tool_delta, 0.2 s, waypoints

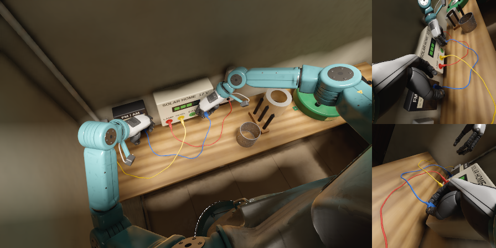R 69 701 444, -6 99 10, -94 -2 -35, 11, tips 16 33 124, 21 58 126, 5 59 125. L -165 595 295, -8 99 9, -56 2 -83, 47, tips 15 -16 124, 21 -77 126, 4 -78 125. Base. Camera 821, -2 87 49, 100 3 0

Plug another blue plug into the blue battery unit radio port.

R490498501500499498489t504537481i499474486m500486493 L500499500t500500500i500500500 B500500500
